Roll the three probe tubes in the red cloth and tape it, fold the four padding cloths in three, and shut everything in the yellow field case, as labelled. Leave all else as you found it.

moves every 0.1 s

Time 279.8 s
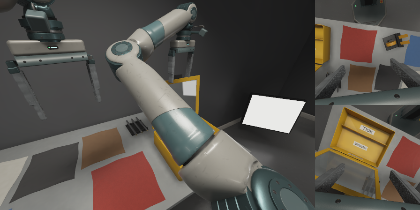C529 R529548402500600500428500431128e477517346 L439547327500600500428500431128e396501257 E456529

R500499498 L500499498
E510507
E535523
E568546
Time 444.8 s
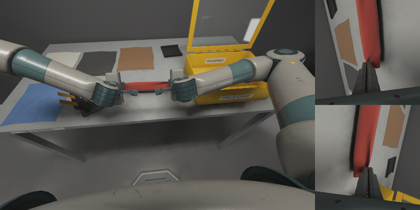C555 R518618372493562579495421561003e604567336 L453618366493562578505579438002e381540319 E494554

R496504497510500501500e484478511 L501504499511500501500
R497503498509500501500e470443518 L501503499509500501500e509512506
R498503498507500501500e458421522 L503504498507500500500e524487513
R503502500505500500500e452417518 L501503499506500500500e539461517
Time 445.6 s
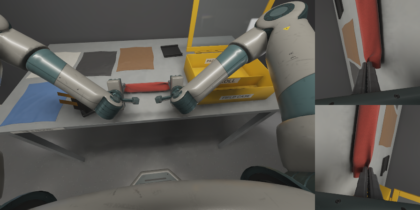C555 R517620372493550586495413550003e587540343 L453620367493550586505586450002e394533325 E494554

hold
hold
hold
R500500498 Le504498501
R500501498e496498501 L500501498e507497502
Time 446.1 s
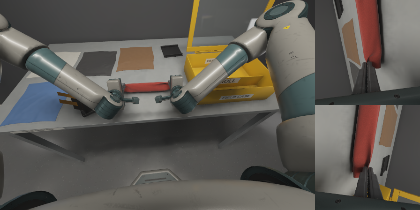C555 R518620372493550586495414550003e587540343 L453620366492551586505586450002e395533325 E494554

R500503497e491493502 L500503497e514493504
R501504497e487490502 L500504496e518490505
R501503495e488491502 L500503495e519490505
R501501493e491494502 L501501493e513493504
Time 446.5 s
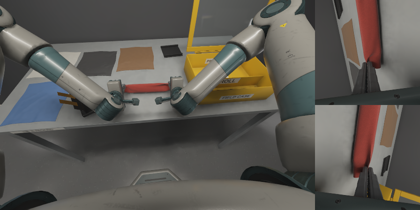C555 R518621371493550586495413550003e583538344 L453621366493550586505586450002e399530327 E494554

R501500491e494498501 L501500491e509498503
R501499489e495501501 L501499490
R501498489e497502501 L500498489
R501498489e497502501 L501498489
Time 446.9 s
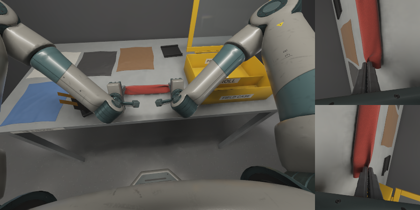C555 R518621368493550586495414550003e582537344 L454621363493551586505586450002e401529327 E494554

R501499489e495502501 L501499489
R501500489e494501501 L501500489e506503503
R501501489e493500502 L501500489e508502503
R501500489e492500502 L501500489e510501503
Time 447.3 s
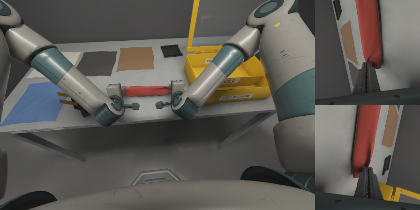C555 R518621365493550586495414550003e580538345 L454621360493550586504586450002e403530328 E494554

R501501489e491500502 L501501489e511502503
R501501489e491500502 L501502489e511501504
R501502490e490499502 L501502490e513499504
R501502490e489499502 L501503490e513500504
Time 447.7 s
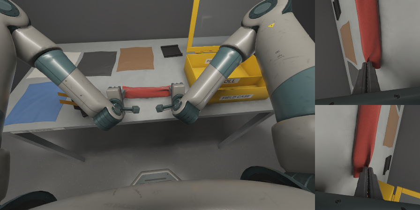C555 R518622363493550586495414550003e577538345 L454622357493550586505586450002e406530329 E494554

R501503491e488499502 L500503491e513501503
R501503491e489499501 L501502491e512500504
R501502493e492499501 L500502493e510501502
R500501495e495499501 L500501494e507499502
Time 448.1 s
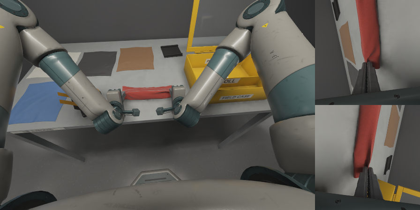C555 R519623360493550586495413550003e573538346 L454623355492550586505586450002e410530331 E494554

Re497499500 Le504501501
R500500498
hold
hold
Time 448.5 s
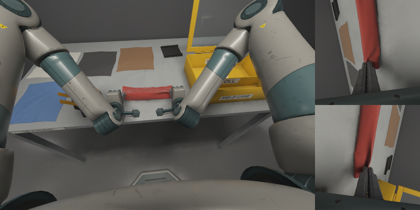C555 R519624359493550586495414550003e572538346 L454624354492550586505586450002e411530331 E494554

hold
hold
R500497498499500500500 L500498499499500500500e494499498
R500496498497500500500 L500497498497500500500e487499495
R500493497493500500500 L500494497494500499500e475493491
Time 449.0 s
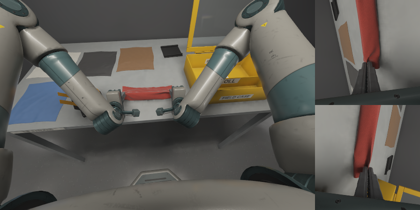C555 R519623359493552585495414551003e572537346 L454623354492552585505585448002e410530330 E494554

R501490496490500499500 L500491496490500499500e465488486
R501487495486500499500e528469490 L500487495486500498500e458483479
R501486493483500499500e538473487 L501485494483500498500e455481476
R500485492482500499500e544479485 L501484493482500498500e456482475
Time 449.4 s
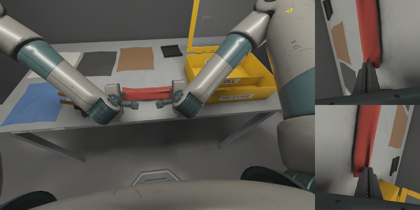C555 R519620358494564577494423564003e579529343 L454620353493564576506577436002e399526326 E494554

R501485492481500499500e544483485 L502484492481500498500e459484475
R501485492481500498500e537480484 L501485491481500498500e463485477
R501485491480500498500e530475484 L501485490480500498500e471481477
R500485489480500498500e523471483 L501485489480500497500e478476479
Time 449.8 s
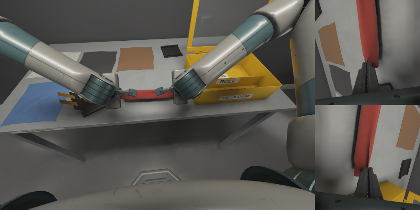C555 R519616356495577564493436576003e591522339 L454616351493577564507564423002e387520318 E494554

R500484488480500499500e519470483 L502484489480500497500
R501484488480500499500 L502484488480500497500
R501485488480500499500 L502485488480501498500
R501488489479500498500 L502488489480500498500
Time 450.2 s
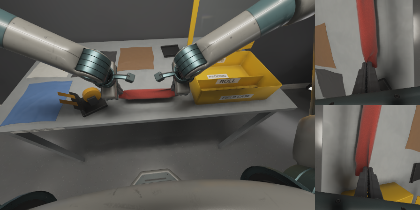C555 R519611352497590544492456589003e596513334 L455611347496590543508544410002e383512313 E494554

R500490490479500498500 L501491490480500498500
R500495492479500498500 L501495492480500498500
R500498495480500499500 L501498494480500498500e499498499
R500503499480500499500 L501502498480500498500e501504504
